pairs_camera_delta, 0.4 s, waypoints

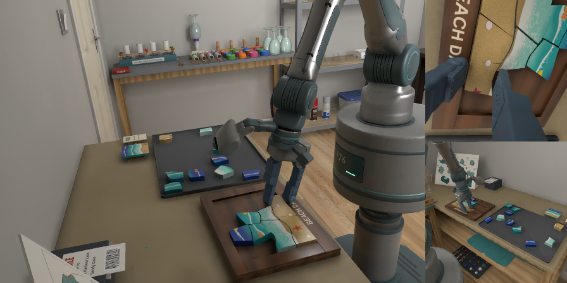R 137 132 849, -16 93 32, -95 -7 -29, 37. Base. Camera 515, -8 -91 -40

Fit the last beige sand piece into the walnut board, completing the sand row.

position x=-25 y=-28 z=+20 rotation rx=+0.2 ry=-5.1 rz=-2.3 grip=+12 | base forward=+1 left=+1 turn_left=+0.0
